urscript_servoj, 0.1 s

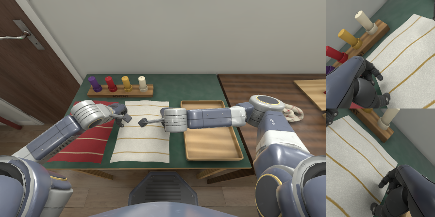R joints 22 68 -98 117 34 -93 87, 380 -11 26, -7 -1 -100, 99 12 -7, 23, tips 15 20 124, 16 72 125, 6 43 74, -10 40 66, -22 39 60. L joints 74 57 -97 128 36 -80 43, 394 191 38, -6 0 -100, -99 14 6, 18, tips 16 -23 124, 16 -70 125, 7 -43 73, -10 -40 65, -22 -39 59. Torso joints 466. Base. Head 0 55. Camera 105 1 557, 57 0 -82, 0 -100 0
servoj([0.3844, 1.1795, -1.7069, 2.0409, 0.5867, -1.6152, 1.5173]) # right
rq_move(195) # right
set_thumb([0.015, 0.020, 0.124]) # right
set_index([0.016, 0.072, 0.125]) # right
set_middle([0.006, 0.043, 0.074]) # right
set_ring([-0.010, 0.040, 0.066]) # right
set_little([-0.022, 0.039, 0.060]) # right
servoj([1.2873, 0.9913, -1.6916, 2.2349, 0.6322, -1.3975, 0.7585]) # left
rq_move(206) # left
set_thumb([0.016, -0.023, 0.124]) # left
set_index([0.016, -0.070, 0.125]) # left
set_middle([0.007, -0.043, 0.073]) # left
set_ring([-0.010, -0.040, 0.065]) # left
set_little([-0.022, -0.039, 0.059]) # left
set_torso([0.466])
set_base([0.000, 0.000, 0.0000])
set_head([0.0001, 0.9592])

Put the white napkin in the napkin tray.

servoj([0.3832, 1.1760, -1.7063, 2.0375, 0.5857, -1.6113, 1.5127]) # right
rq_move(189) # right
set_thumb([0.015, 0.019, 0.124]) # right
set_index([0.016, 0.074, 0.126]) # right
set_middle([0.006, 0.043, 0.075]) # right
set_ring([-0.009, 0.040, 0.066]) # right
set_little([-0.021, 0.039, 0.059]) # right
servoj([1.3350, 0.9797, -1.7554, 2.2344, 0.6112, -1.3573, 0.7235]) # left
rq_move(189) # left
set_thumb([0.015, -0.019, 0.124]) # left
set_index([0.015, -0.074, 0.125]) # left
set_middle([0.007, -0.043, 0.074]) # left
set_ring([-0.010, -0.040, 0.067]) # left
set_little([-0.022, -0.040, 0.060]) # left
